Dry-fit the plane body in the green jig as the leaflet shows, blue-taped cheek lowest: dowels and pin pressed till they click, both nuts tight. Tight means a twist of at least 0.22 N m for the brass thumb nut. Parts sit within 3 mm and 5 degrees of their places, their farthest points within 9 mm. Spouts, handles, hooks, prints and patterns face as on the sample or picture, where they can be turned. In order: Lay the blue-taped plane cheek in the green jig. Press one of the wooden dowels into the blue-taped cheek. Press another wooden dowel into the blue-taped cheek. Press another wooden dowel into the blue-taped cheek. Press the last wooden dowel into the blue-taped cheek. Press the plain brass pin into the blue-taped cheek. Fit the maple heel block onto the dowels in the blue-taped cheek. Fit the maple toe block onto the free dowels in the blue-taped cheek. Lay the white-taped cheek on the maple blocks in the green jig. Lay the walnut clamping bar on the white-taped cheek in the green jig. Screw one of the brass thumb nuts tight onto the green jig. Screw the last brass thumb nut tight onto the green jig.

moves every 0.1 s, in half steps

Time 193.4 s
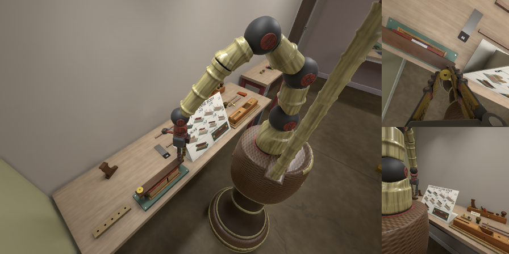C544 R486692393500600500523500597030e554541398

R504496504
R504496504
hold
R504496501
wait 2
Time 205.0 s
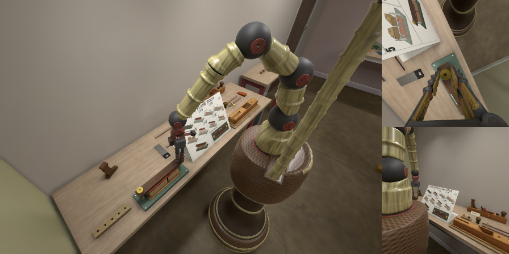C544 R483698396499600500527500404030e549545399

R511498500500616497500
R511498500499616499500
R513498499499616499500
R511498497499616499500
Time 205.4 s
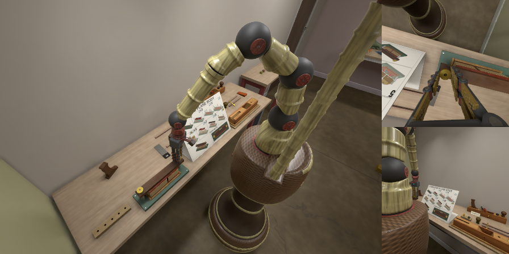C544 R483698396500600501457501410030e549545399

R511498497496616499500
R511498497496616499500
R510498496497616500500
R510498496497616500500
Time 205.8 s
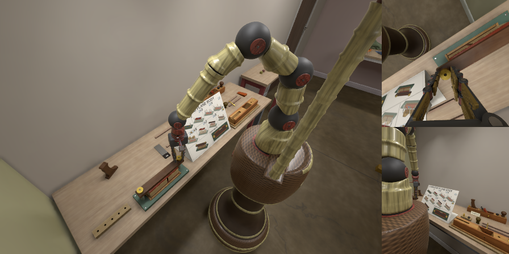C544 R484698396500600501402501480030e548545399

R508498494497616500500
R507498496497616500500
R507498496497616500500
R506498494497616503500
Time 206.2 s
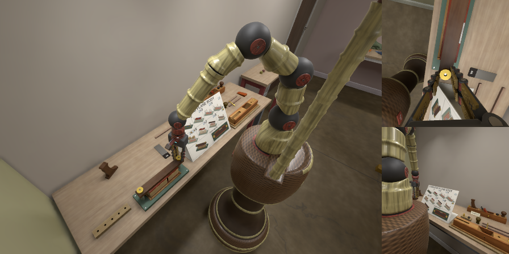C544 R484698396501600501419500558030e548545399

R504498496499616501500
R504498496499608501510
R503498497499570501509
R503498497499528501500
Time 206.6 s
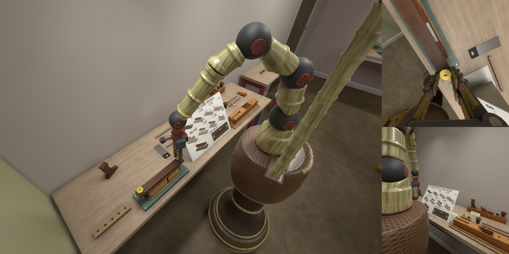C544 R484698396501600501467499595030e548545399

hold
hold
hold
hold
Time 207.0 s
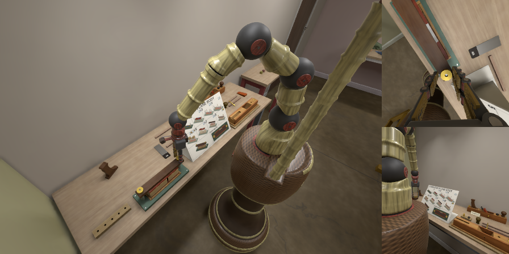C544 R484699395500600501468500595039e548545399

hold
R504496501
hold
hold
R503496500500456500500
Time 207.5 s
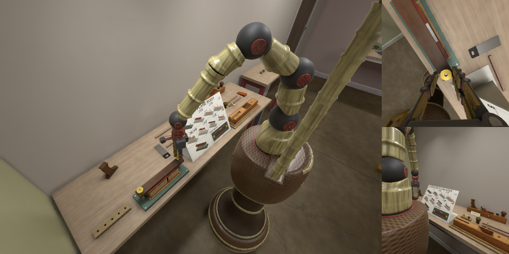C544 R484698395500600500468500595040e548545399

R503496500500410500500
R503496500500386500500
R504496501501384499500
R503496503501384499500
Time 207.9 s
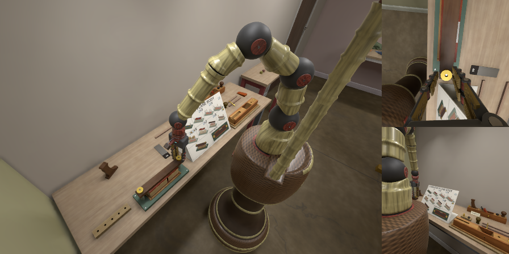C544 R484698395500600500414500551039e548545399

R501498501500384500500
R503498500500384500500
R503496500501384499500
R503496500501384499500
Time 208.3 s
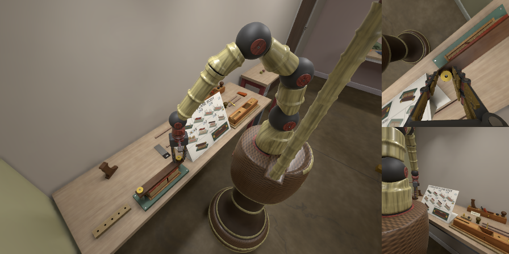C544 R484699395501600500402501481039e548545399

R501496501500384500500
R504496501500384500500
R504496501500384500500
R503496500501384499500
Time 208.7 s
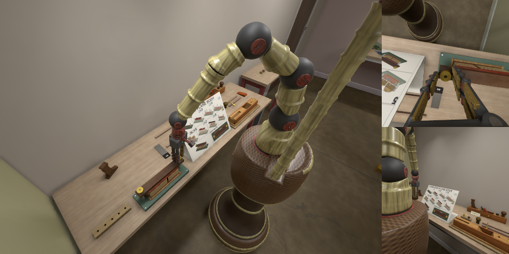C544 R484698395501600500447501415039e548545399

R501498501501386499500
R501496501500386500500
R504496501500384500500
R503496500500384500500
